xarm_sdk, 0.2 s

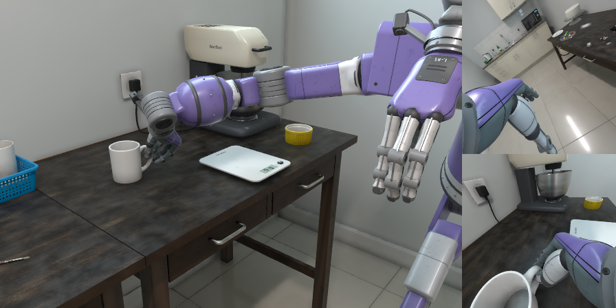R 307 -770 57, 17 -58 -80, -98 -8 -16, 2, tips 14 36 124, 21 52 126, 4 54 124, -13 50 122. L 483 -47 279, 0 0 -100, -100 0 0, 96, tips 15 12 123, 21 -106 124, 4 -106 125, -13 -107 122. Camera 971 103 489, -70 -61 -37, -66 75 -1
right.set_servo_cartesian([307.3, -769.6, 56.6, -168.9, -35.8, -92.0])
right.set_gripper_position(21)
right.move_thumb(14.2, 35.7, 123.9)
right.move_index(20.8, 51.6, 126.0)
right.move_middle(3.8, 54.5, 124.5)
right.move_ring(-12.5, 49.8, 121.9)
left.set_servo_cartesian([482.7, -46.8, 279.4, -180.0, 0.0, -90.0])
left.set_gripper_position(850)
left.move_thumb(15.1, 12.0, 123.1)
left.move_index(21.1, -105.7, 124.2)
left.move_middle(4.0, -106.2, 125.3)
left.move_ring(-12.5, -106.9, 121.6)

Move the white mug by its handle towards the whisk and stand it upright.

right.set_servo_cartesian([307.4, -769.6, 56.9, -168.8, -35.8, -92.0])
right.set_gripper_position(0)
right.move_thumb(17.2, 51.7, 117.9)
right.move_index(19.8, 44.6, 122.0)
right.move_middle(3.8, 51.5, 123.5)
right.move_ring(-12.5, 49.5, 121.9)
left.set_servo_cartesian([482.7, -46.6, 279.4, -180.0, 0.0, -90.0])
